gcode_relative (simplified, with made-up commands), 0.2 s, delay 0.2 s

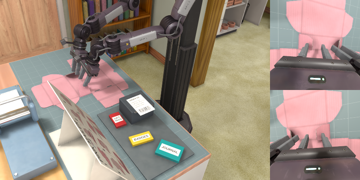R 591 -48 909, 35 18 -92, 0 -98 -19, 44. L 592 50 909, 35 -18 -92, 0 -98 20, 44. Base. Camera 974 1058 1711, -44 -64 -63, -84 55 4

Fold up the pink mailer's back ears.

T1 G91 G1 X0.0 Y0.6 Z-2.1 A0.3 B-0.2 C-0.2 S44.1
T2 G91 G1 X0.8 Y-0.2 Z-1.9
